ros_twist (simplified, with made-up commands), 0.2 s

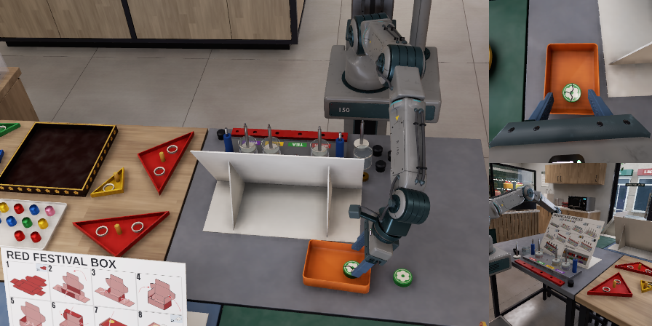R 741 2 58, 2 -45 -89, -100 -5 0, 67. Base. Camera 1577 4 1202, -69 -20 -69, -19 98 -10

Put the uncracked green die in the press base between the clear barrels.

twist: {linear: {x: 0.013, y: 0.080, z: 0.021}, angular: {x: 0.38, y: 0.08, z: 1.22}}
gripper: {position: 0.067}
cmd_vel: {linear: {x: 0.000, y: 0.000}, angular: {z: 0.00}}
